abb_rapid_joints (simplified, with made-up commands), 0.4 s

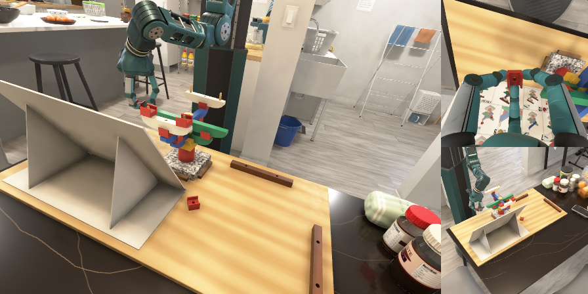R joints 40 8 93 -41 -100 -94, 300 -275 167, 1 -1 -100, 68 73 0, 24, tips 0 -22 152, 20 11 152, -15 9 150. Torso joints 831. Base. Camera 955 -104 444, -83 13 -54, 8 99 12
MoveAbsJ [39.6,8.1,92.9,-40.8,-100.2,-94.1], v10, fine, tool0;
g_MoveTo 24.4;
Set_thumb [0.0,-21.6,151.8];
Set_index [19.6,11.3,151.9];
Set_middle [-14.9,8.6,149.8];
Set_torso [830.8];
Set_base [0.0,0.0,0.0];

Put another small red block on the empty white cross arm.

MoveAbsJ [23.9,5.0,110.2,-41.0,-103.9,-113.0], v300, fine, tool0;
g_MoveTo 9.4;
Set_thumb [0.0,-9.5,146.5];
Set_index [4.6,0.3,143.9];
Set_middle [-6.9,3.9,145.7];
Set_base [-0.1,0.0,0.0];
